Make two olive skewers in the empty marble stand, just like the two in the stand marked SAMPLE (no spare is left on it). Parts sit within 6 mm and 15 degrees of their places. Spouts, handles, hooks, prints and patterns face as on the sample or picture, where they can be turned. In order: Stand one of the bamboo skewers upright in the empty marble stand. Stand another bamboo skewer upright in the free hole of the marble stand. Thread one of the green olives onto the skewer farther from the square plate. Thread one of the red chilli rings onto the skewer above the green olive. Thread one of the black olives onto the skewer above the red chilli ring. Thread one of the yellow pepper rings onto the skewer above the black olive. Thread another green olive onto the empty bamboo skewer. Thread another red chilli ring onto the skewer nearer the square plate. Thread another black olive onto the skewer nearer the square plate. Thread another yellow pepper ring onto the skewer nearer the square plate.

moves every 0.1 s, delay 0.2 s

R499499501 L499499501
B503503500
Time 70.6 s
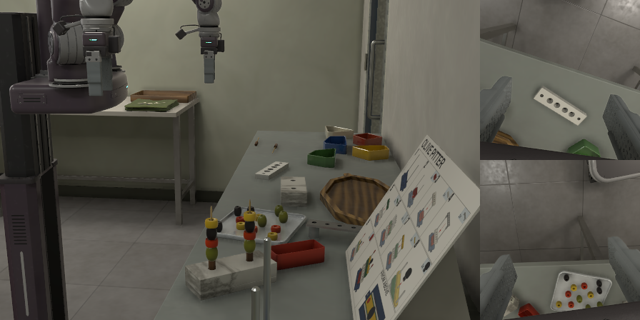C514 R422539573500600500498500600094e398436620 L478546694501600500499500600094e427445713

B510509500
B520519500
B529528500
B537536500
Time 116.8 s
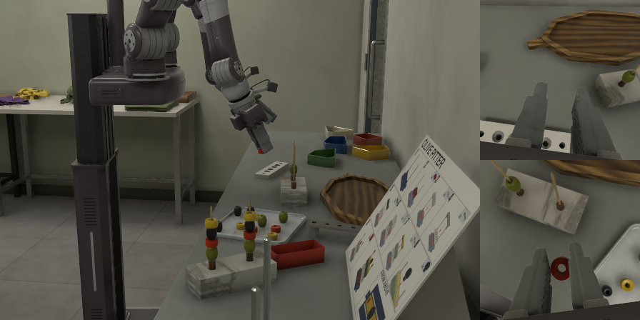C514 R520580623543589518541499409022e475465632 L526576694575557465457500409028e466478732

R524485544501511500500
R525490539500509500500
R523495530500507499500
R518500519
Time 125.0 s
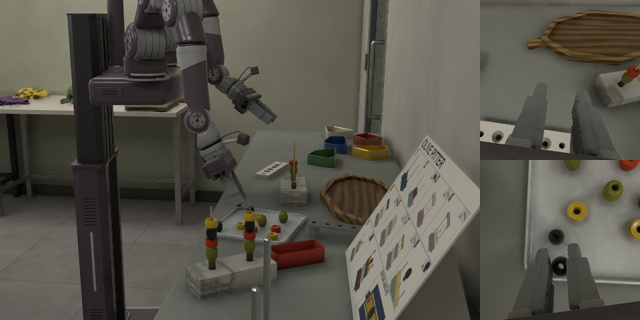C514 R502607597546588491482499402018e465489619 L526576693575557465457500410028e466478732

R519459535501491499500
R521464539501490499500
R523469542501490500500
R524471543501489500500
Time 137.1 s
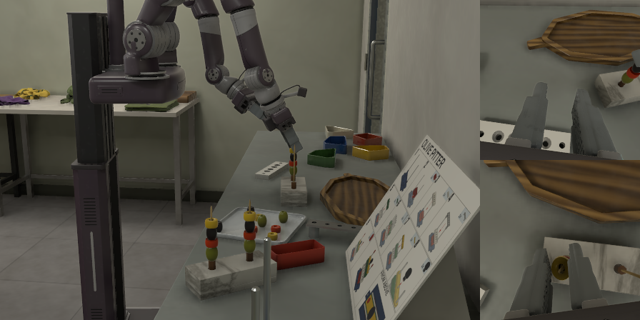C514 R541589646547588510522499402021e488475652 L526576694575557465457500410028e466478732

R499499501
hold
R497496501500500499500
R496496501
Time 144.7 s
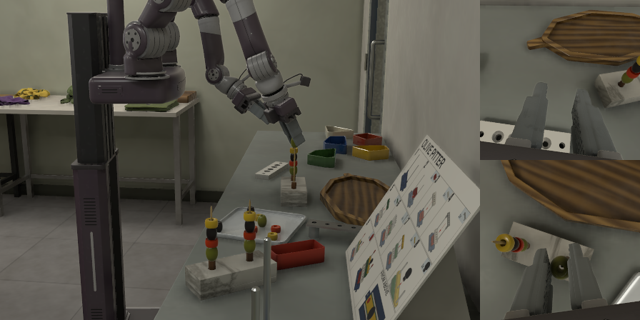C514 R540581627543588519542499409021e486470637 L526576694575557465457500410028e466478732

R499532501
R499533501
R498532501
R498529501
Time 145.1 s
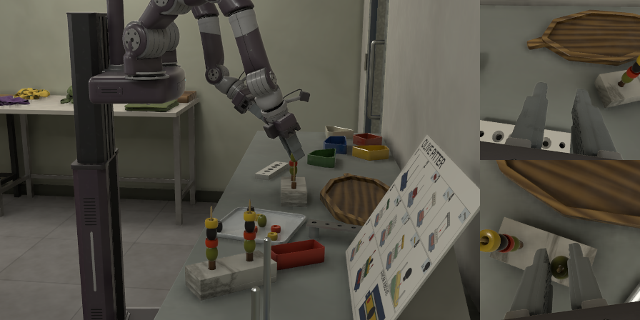C514 R540593627543588519542499409021e489480634 L526576694575557465457500410028e466478732

R498526502
R499519501
R499512501
R498506501
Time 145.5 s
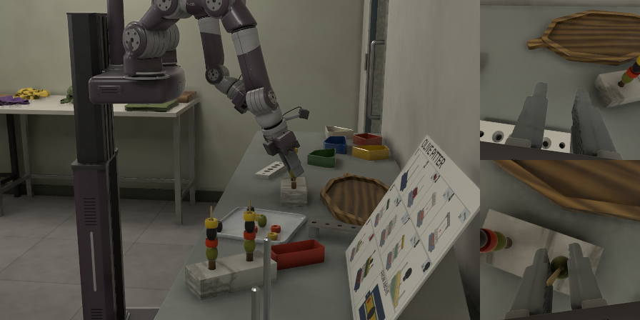C514 R540603627543588519542499409021e491489633 L526576694575557465457500410028e466478732

hold
R499502501
hold
R499501501500500500512
R499499501
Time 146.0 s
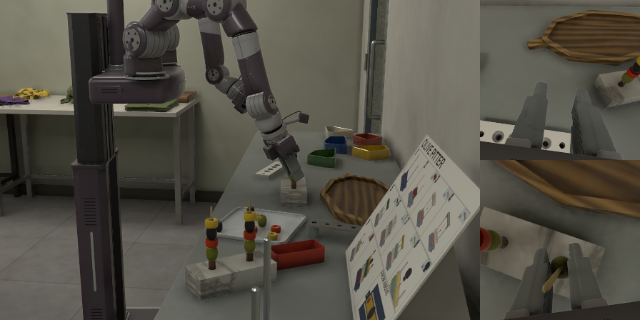C514 R540604627543588519542499409021e491490633 L526576694575557465457500410028e466478732

R499497501
R498496500
R496496500
R493494498
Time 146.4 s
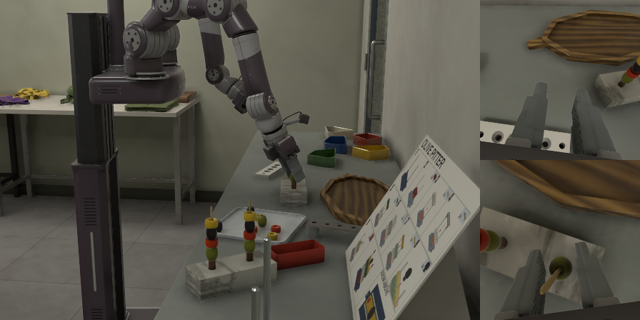C514 R540604627543588519542499409033e491490633 L527576693575557465457500410028e466478732

R489492495
R480486485500502500500
R473482474500505500500
R473482462500509500500
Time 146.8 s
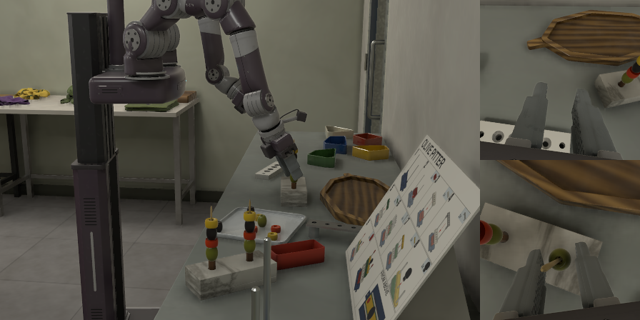C514 R536602625543588519542499409033e488486630 L526576694575557465457500410028e466478732

R478487452500512500500
R485493445500514500500
R490497443500516501500
R494500442499517501500
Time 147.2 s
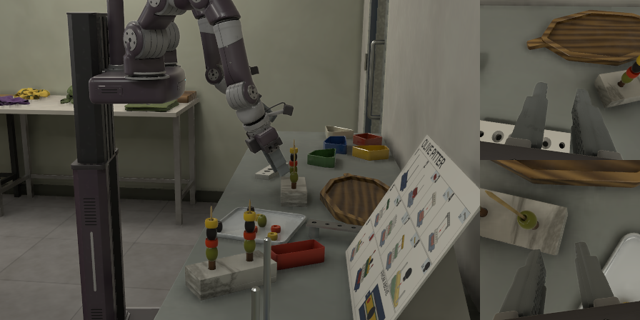C514 R526595608546588513529499404033e479483621 L526576694575557465457500410028e466478732

R496503442499518500500
R496509443499517500500
R496515446499516500500
R497522457499513500500
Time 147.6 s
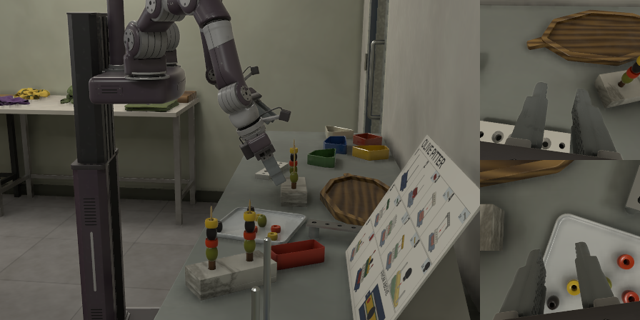C514 R524597584547588502505500400033e475488612 L526576694575557465457500410028e466478732

R498525470499510500500
R499521484499506500500
R500515494
R500507499
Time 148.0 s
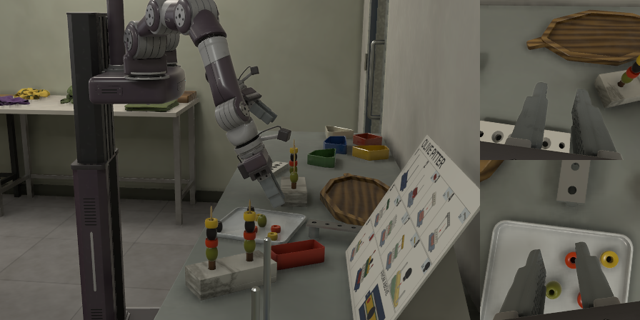C514 R523606567546588494489500401033e474501607 L526576693575557465457500410028e466478732

hold
hold
hold
R499504501
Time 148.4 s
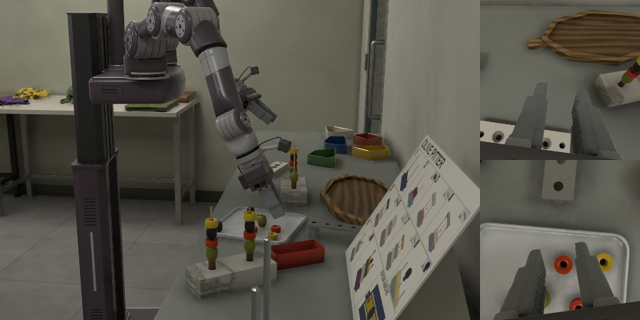C514 R523609566546588493488499401033e474503607 L526576694575557465457500410028e466478732

R499510501
R499516502
R499519501
R499516501
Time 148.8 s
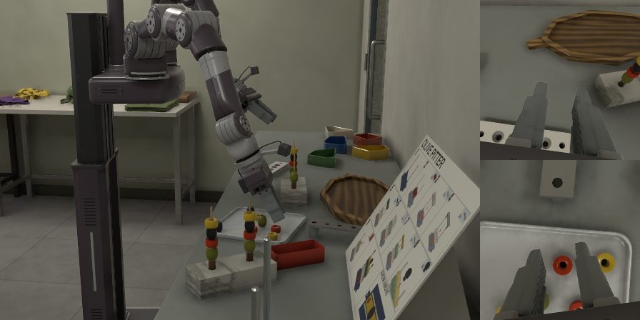C514 R523613566546588493488499401033e475507606 L526576694575557465457500410028e466478732

R499510501500500499500
hold
hold
R499498501
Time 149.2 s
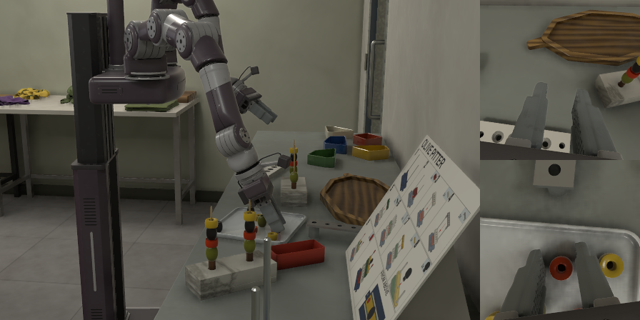C514 R523619566547588494488499401033e475512606 L526576694575557465457500410028e466478732

R499499501500500500497
R499499501500500500496
hold
R499498501500500500497
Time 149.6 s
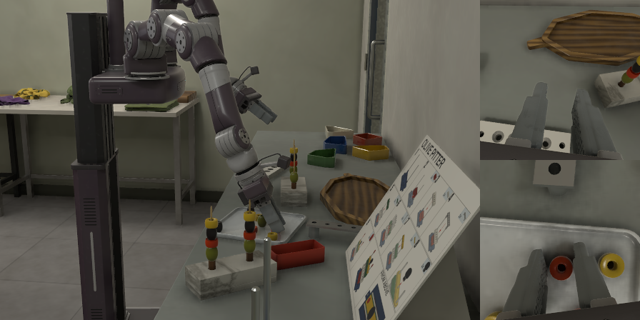C514 R523619566547588494488499401029e475512606 L526576694575557465457500410028e466478732

hold
R499499501500500500497
hold
hold
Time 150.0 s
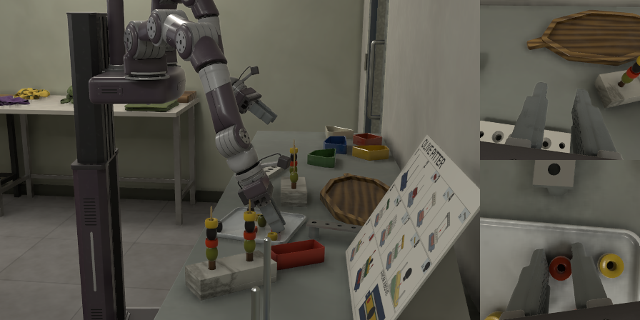C514 R523619566547588494488499401024e475512606 L526576694575557465457500410028e466478732

hold
R499499501500500500497
R499499501500500500496
R499499501500500500509
hold
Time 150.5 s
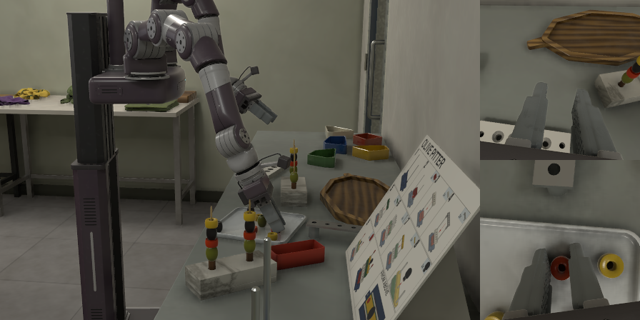C514 R523619566547588494488500401022e475512606 L526576694575557465457500410028e466478732

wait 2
R499492501
R499484502
R500470506500499500500
R500460513500497500500
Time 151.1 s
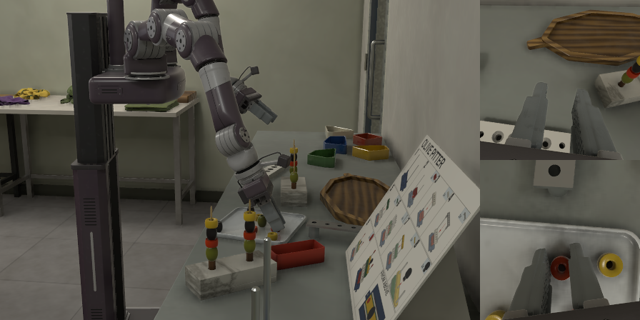C514 R523616566547588494488499401022e475509606 L526576693575557465457500410028e466478732

R501453522500494500500
R501455532500491500500
R502459540501488500500
R502463544501487500500
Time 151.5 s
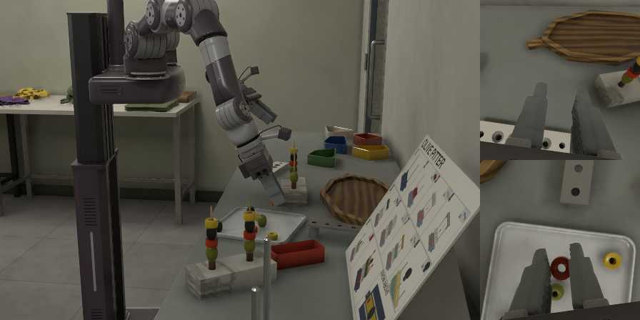C514 R524599574547588496495498400022e475491611 L526576694575557465457500410028e466478732

R503467548501486500500
R503470550501485500500
R504472552501485500500
R505474553501485500500
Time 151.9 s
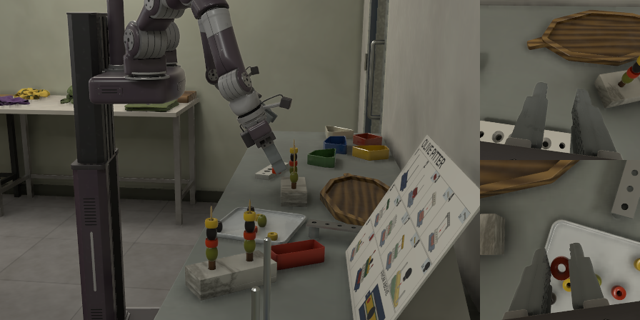C514 R525585592547588505514498401022e475476620 L526576694575557465457500410028e466478732

R507477554501485500500
R509480552501486500500
R512487546500488500500
R514493538500490500500
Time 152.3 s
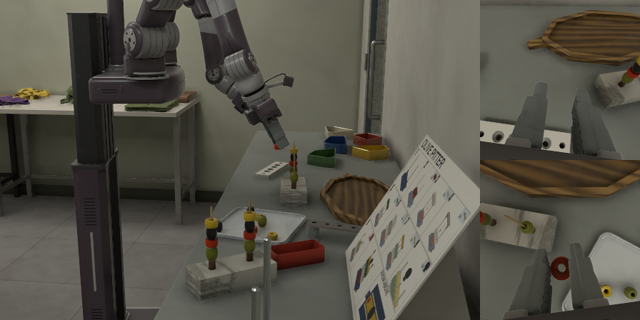C514 R529576613545588514533499406022e476466631 L526576694575557465457500410028e466478732

R512499525501494500500
R509502514
R505502506
hold
